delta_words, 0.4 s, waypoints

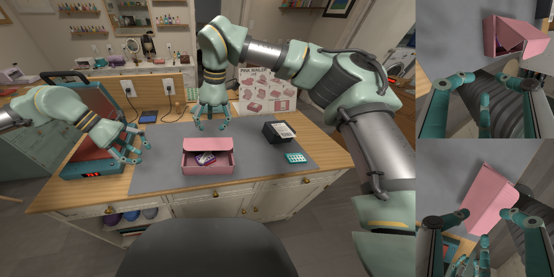R 12 294 392, -4 100 1, 8 2 -100, 61, tips 0 -39 146, 33 20 147, -33 19 147. L -228 360 312, 59 81 3, 71 -53 47, 43, tips 0 30 147, 25 -14 146, -25 -15 146. Base. Head -1 43. Camera 1403, 0 68 73, 100 0 0

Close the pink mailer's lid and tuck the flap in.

R left 12 tipnear 1 cw 4 tipright 3 open 1t500500500i500500500m500500500 L left 4 up 1 near 4 tipnear 2 ccw 1 tipleft 1 open 2t500500500i501500500m499500500 B500500500 E499500
